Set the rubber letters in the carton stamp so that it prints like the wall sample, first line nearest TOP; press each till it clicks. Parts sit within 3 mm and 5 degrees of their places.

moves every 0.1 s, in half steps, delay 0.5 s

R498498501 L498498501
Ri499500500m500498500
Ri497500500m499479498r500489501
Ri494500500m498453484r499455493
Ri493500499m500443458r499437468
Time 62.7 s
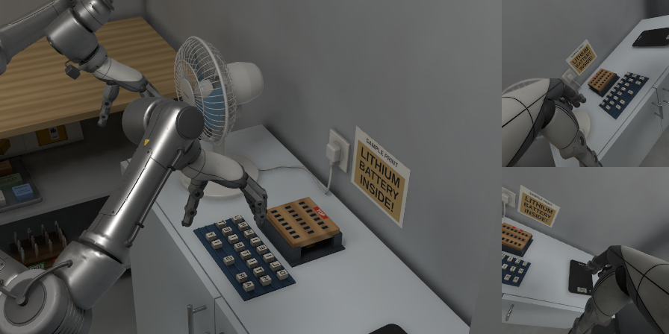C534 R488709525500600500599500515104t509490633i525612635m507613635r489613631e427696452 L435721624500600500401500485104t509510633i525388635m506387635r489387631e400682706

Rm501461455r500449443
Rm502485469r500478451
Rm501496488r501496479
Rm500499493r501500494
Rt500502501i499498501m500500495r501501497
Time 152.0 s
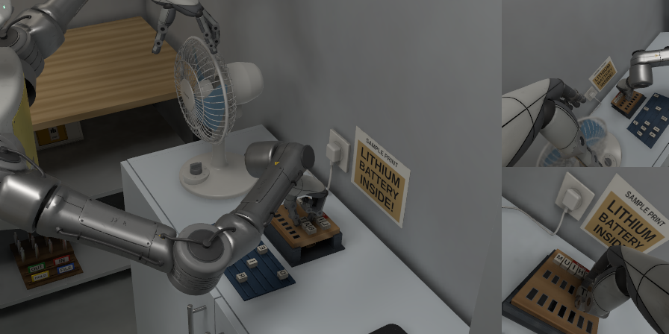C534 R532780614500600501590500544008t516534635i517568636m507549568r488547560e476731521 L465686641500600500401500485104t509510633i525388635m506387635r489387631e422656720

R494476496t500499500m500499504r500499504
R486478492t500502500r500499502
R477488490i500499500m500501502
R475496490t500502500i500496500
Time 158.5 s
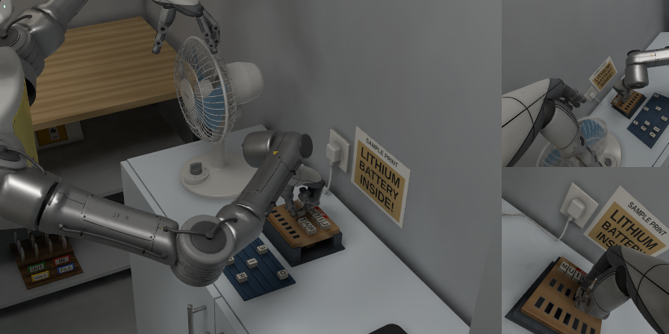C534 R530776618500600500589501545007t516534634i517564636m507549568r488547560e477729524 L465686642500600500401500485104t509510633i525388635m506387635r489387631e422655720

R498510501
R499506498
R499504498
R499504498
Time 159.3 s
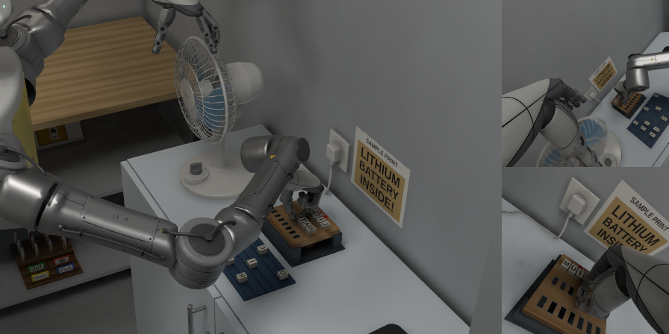C534 R530779618501600500590499543007t516534634i517564636m507549568r488547560e476730524 L465686641500600500401500485104t509510633i525388635m506387635r489387631e422655720

Rt500499500i500501500
hold
Rt500499500i500501500
Ri500502500
Rt499495500i499506500m500500501
Ri499509500m500500502r500498505
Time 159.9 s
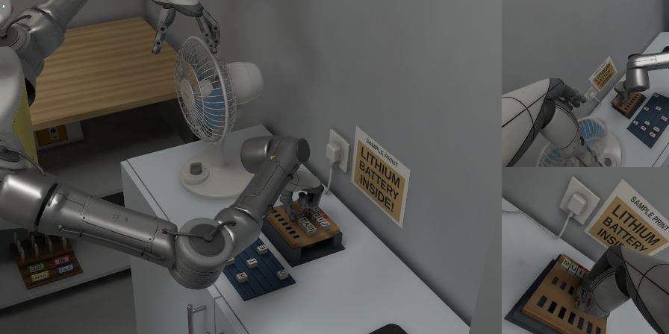C534 R530780618501600500590499543008t515532635i517565636m507549568r488547560e476730524 L465686641500600500401500485104t509510633i525388635m506387635r489387631e422656720

Rt499494500i499509500m500498507r500499505
Rt499495500i499509500m500499505r500499506
R499494498i498509501m499499507r501499506
R499484498i498510501m499500506
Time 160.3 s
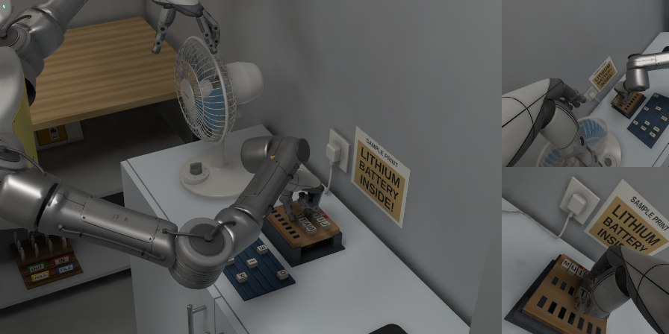C534 R530780618501600500590499543010t515531634i517565636m507549568r488547560e476730524 L465686641500600500401500485104t509510633i525388635m506387635r489387631e422656720

R497476497500500500500t500501500m499500505r500499503
R486478492t501503500i499508501e500500494
R477486490t501504500i500502501m500500501r500499501
R472496487i500496500m500500501
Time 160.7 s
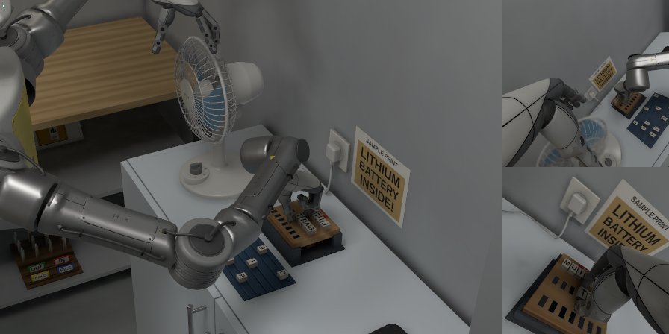C534 R530780618501600500590499543014t515528634i517568634m507547573r489545566e476731524 L465686641500600500401500485104t509510633i525388635m506387635r489387631e422656720

R479504489t500501500i500494500
R489512493
R497516499
R497522499i501497500
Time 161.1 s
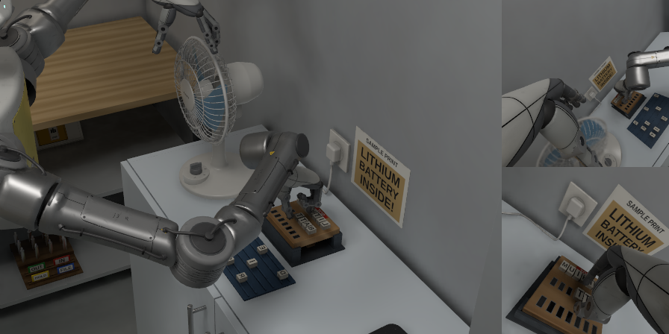C534 R529776617500600500590500543020t515527634i516578635m506547579r489544571e477729523 L465686642500600500401500485104t509510633i525388635m506387635r489387631e422656720

R497524497i501497500
R497522497i501497500
hold
hold
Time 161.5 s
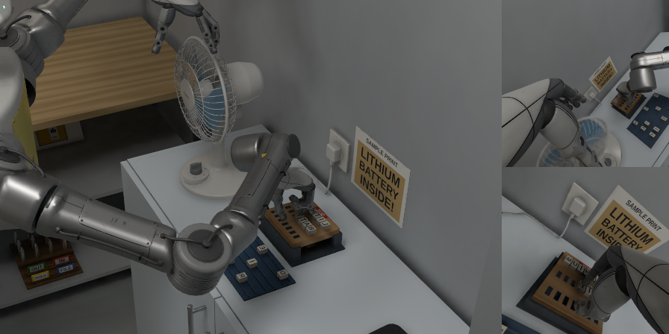C534 R525777616501600501590499543016t515529634i516575636m507547580r489543571e476731520 L465686641500600500401500485104t509510633i525388635m506387635r489387631e422656720

Ri500497500
R488510492
R479490484
R463478469498498505500i501494500
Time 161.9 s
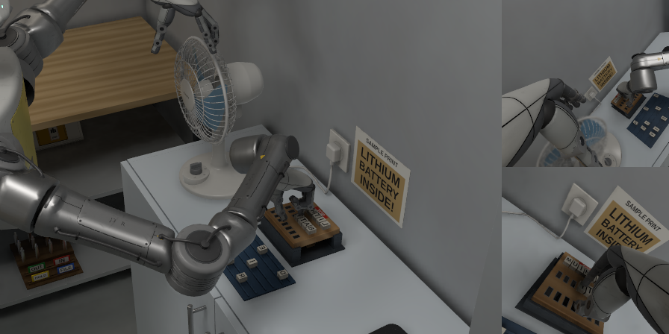C534 R525777616503600501590497543015t515529634i516573635m507547580r489543571e476731520 L465686641500600500401500485104t509510633i525388635m506387635r489387631e422656720

R439474452i500497500e488498447
R429500443499498503500i500501500e480514441
R437540451498496501500e474530448
R458562467
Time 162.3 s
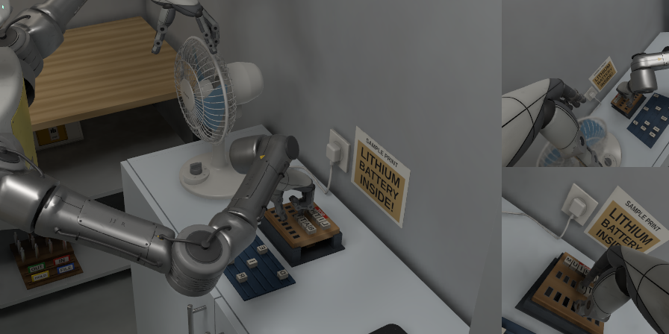C534 R525777616502600501590497543016t515529634i516575636m507547580r489543571e476731520 L465686641500600500401500485104t509510633i525388635m506387635r489387631e422656720

R479562484499498503500
R493544494
hold
R496502500
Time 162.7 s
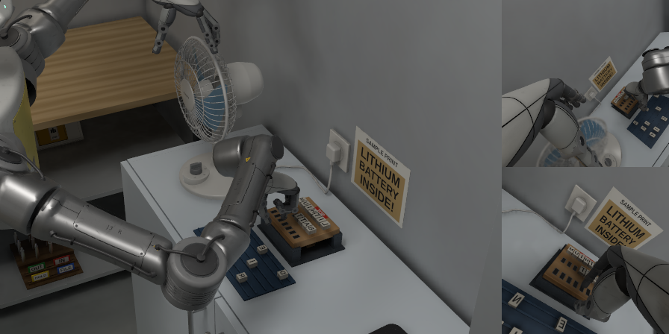C534 R514775607501600501590499544014t515529634i517570636m507547580r489543571e473731509 L465686641500600500401500485104t509510633i525388635m506387635r489387631e422656720

R496498500
hold
R499504498
R497514499
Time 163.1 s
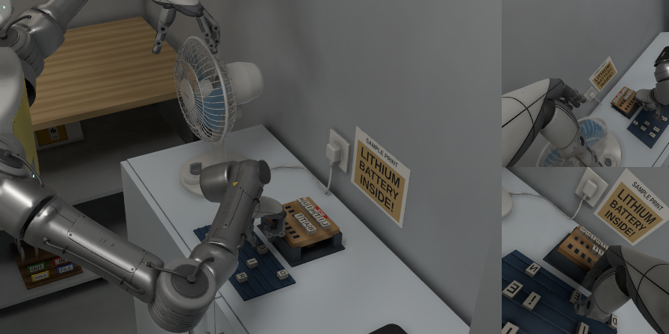C534 R508787602500600500589500545014t515529634i517571635m507547580r489543571e469737504 L465686641500600500401500485104t509510633i525388635m506387635r489387631e422656720

R496518501
R498514501
R497508499
R497504499
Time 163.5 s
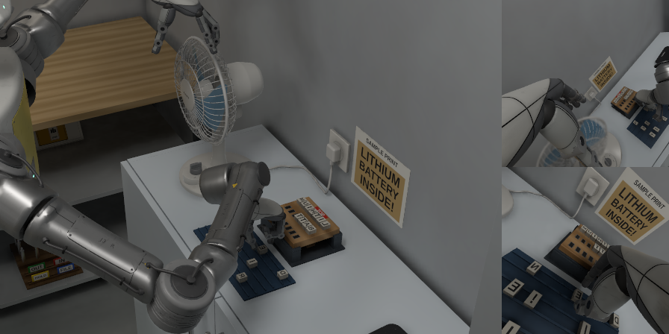C534 R508787602500600500589500545014t515529634i517571635m507547580r489543571e469738504 L465686641500600500401500485104t509510633i525388635m506387635r489387631e422656720

hold
hold
hold
Rt501503500i500497500
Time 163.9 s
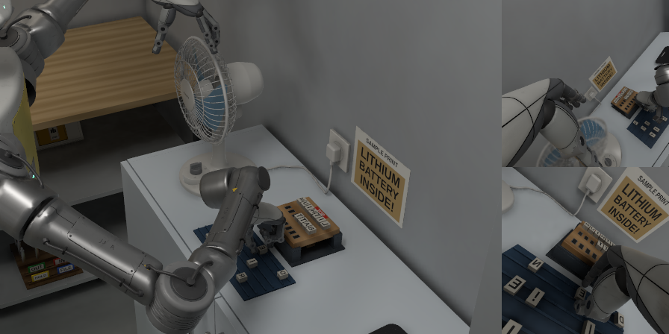C534 R508791603500600500589500545014t515529634i517571635m507547580r489543571e468739504 L465686641500600500401500485104t509510633i525388635m506387635r489387631e422656720

Rt501504500i500495500
Rt501504500
Rt500504500i500495500
Ri500495500
Rt500502499i500496499
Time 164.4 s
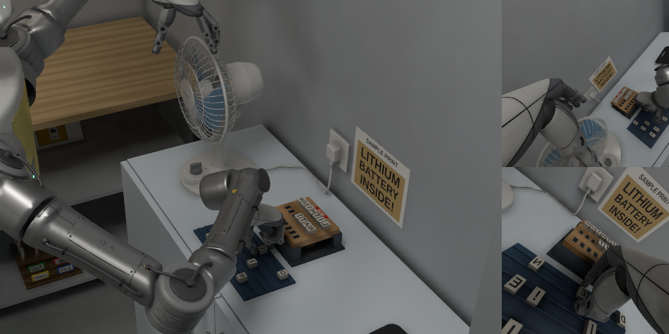C534 R508791603500600500589500545014t515529634i517571635m507547580r489543571e468739505 L465686641500600500401500485104t509510633i525388635m506387635r489387631e422656720

Rt501509497i502490496m500500497r500501498
Rt501516495i502485494r500500497
R499486498t501517495i502485495m500500496r500500497
R500464500t501517495m500500497r500500497
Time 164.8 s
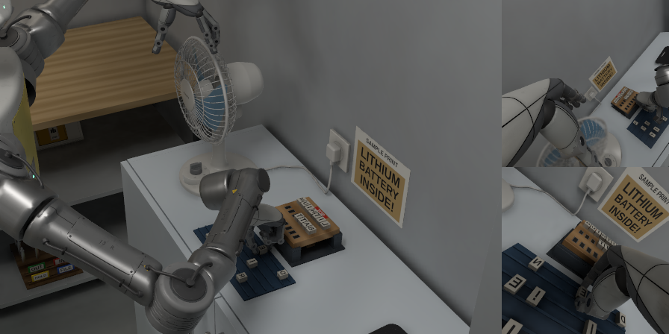C534 R508791603500600500589500545008t516533634i517567636m507547580r489543571e468739505 L465686641500600500401500485104t509510633i525388635m506387635r489387631e422656720

R501440504t501516495m500500497r500500497e513476506
R508422510t501516495m500500497r500500497e518468513
R518418519t501516495i503485494m500500497r500501497e524462523
R530424529t501516495m500500497r500501497
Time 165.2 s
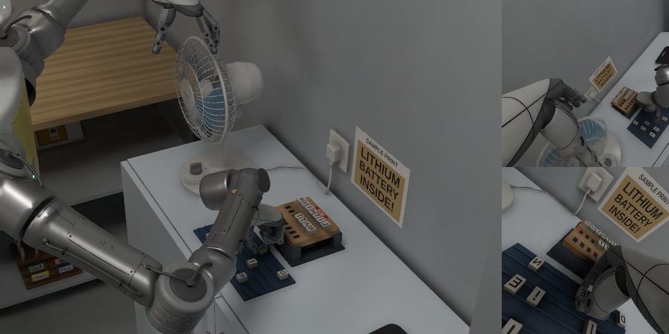C534 R508791602500600500589500545006t516534634i517564635m507547577r489543568e468739504 L465686641500600500401500485104t509510633i525388635m506387635r489387631e422656720

R542446542t501516495m500500497r500501497
R554472552t501516495i502485495m500500497
R555500556t501516495m500500497r500501498
R551522551t501516495m500501497
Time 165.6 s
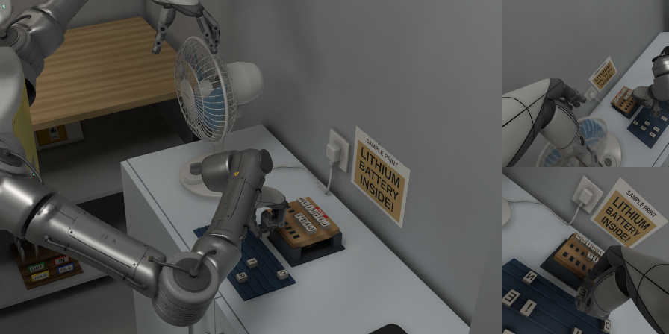C534 R510776605500600500589500545006t516534634i517565635m507548573r489544564e472732507 L465686641500600500401500485104t509510633i525388635m506387635r489387631e422656720

R540532538t501516495r500502499
R526534522t501516495
R511524511t501516495e494520517
R503512501t501516495
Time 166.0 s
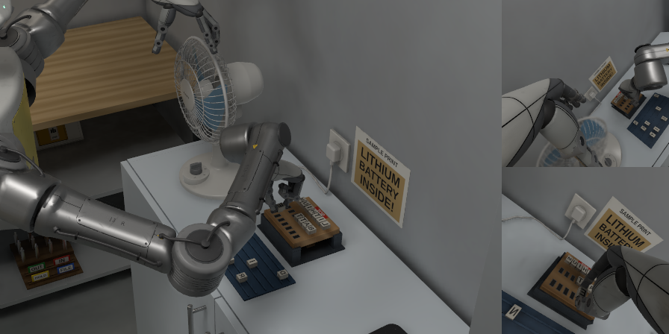C534 R521769615499600500589501545006t516534634i517565635m507548570r489545561e477726519 L465686642500600500401500485104t509510633i525388635m506387635r489387631e422656720

Rt501516495
Rt501516495
Rt501516495
R497502499502502499500t501516495
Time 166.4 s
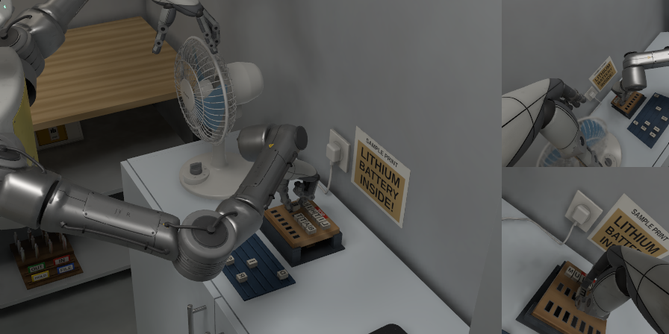C534 R528775621499600499589501545006t516534634i517565635m507549568r489547560e478728526 L465686642500600500401500485104t509510633i525388635m506387635r489387631e422656720

R497510499t501516495
R497514499500502500500t501516495
R499512498500502500500t501516495
R499508498t501516495
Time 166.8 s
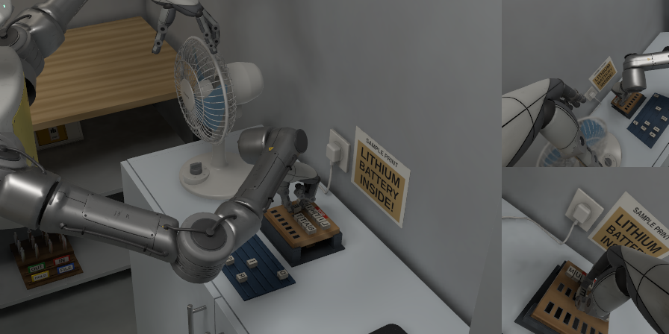C534 R528776622500600500589500545006t516534634i517565635m507549568r489547560e477729527 L465686642500600500401500485104t509510633i525388635m506387635r489387631e422655720

R499506498t501516495
Rt501516495
Rt501516495
Rt501516495
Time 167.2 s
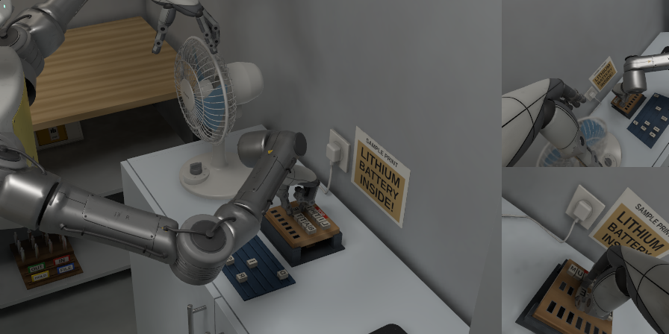C534 R528779622500600500590500544006t516534634i517565635m507549568r489547560e476731527 L465686642500600500401500485104t509510633i525388635m506387635r489387631e422655720

Rt501516495
Rt501516495
Rt501508498i501492498
Rt500499500i500499500
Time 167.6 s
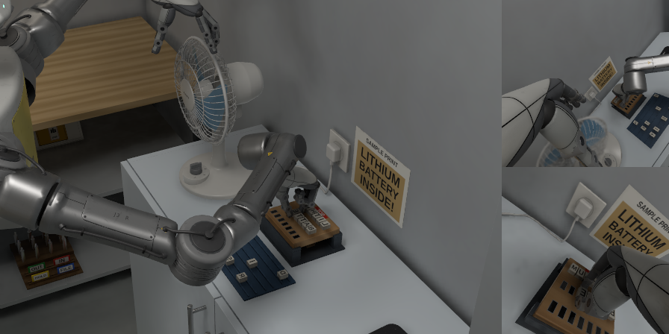C534 R528780622500600501590500544007t516534634i517565635m507549568r489547560e476731527 L465686641500600500401500485104t509510633i525388635m506387635r489387631e422655720

Ri500501500
hold
Rt500501500i500502500
Rt500500499i500502500
Rt499497500i499505500
Ri499505500
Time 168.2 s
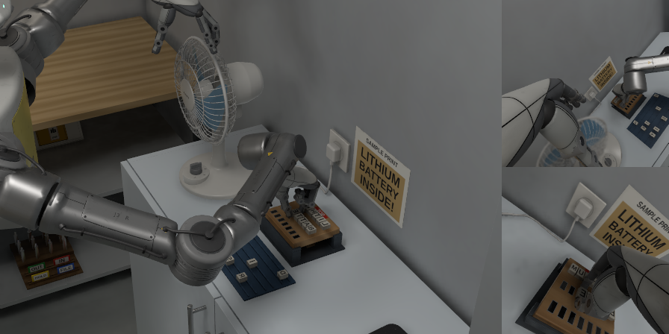C534 R528780622500600501590500544009t515532634i517565635m507549568r489547560e476731527 L465686641500600500401500485104t509510633i525388635m506387635r489387631e422655720

Ri499505500
Rt499497500i499505501
R499494498i499506501
R499482498
